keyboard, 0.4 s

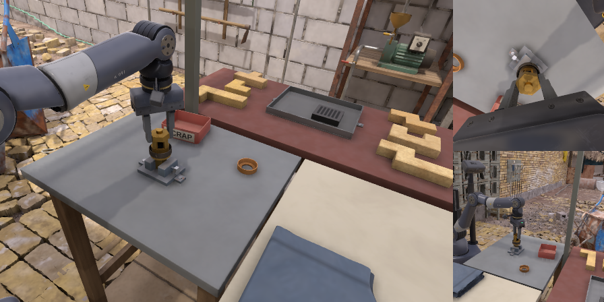R -134 383 601, 0 100 1, -88 0 -48, 43. Base. Camera 500, 5 57 82, 100 -8 0

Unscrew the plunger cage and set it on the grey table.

> q50 x13
